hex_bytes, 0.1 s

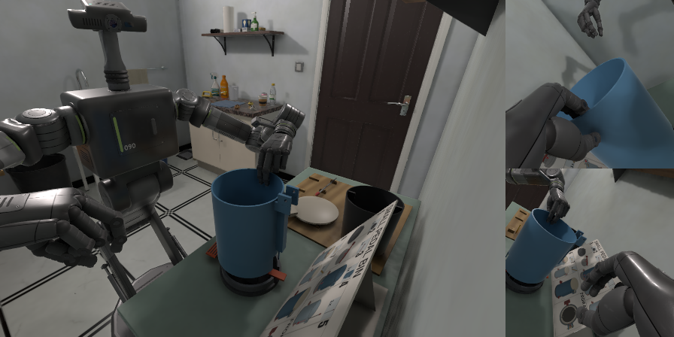R -205 244 244, 37 91 21, 79 -42 45, 22, tips 15 29 124, 23 65 126, 6 65 125, -10 40 66, -22 39 60. L 35 314 567, -15 90 -41, 34 44 83, 0, tips 15 -38 124, 23 -51 124, 6 -54 125, -10 -43 56, -22 -42 51. Base. Camera 1383, 0 44 90, 100 -1 0

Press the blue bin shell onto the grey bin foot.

84490887A801845775C6A8008008008008008008008008008008008008008008007FF81B82D80C8037FAFFF800800800800800800800800800800800800800800800800800800
